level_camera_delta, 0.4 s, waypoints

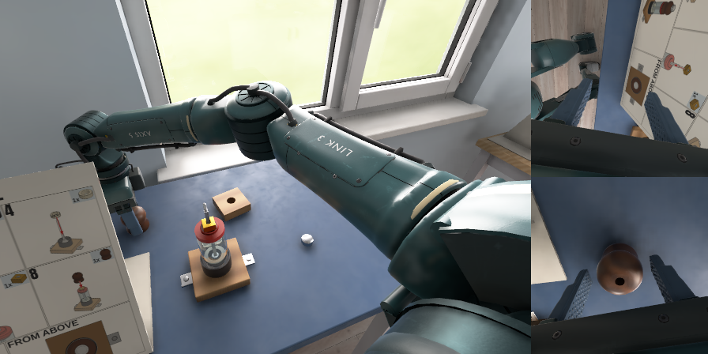R -289 431 382, 1 100 0, -44 0 90, 72. L -287 284 67, 1 100 -1, -30 1 96, 66. Base. Head -35 40. Camera 467, 0 64 77, 100 0 0

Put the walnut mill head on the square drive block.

R500511500500500500500
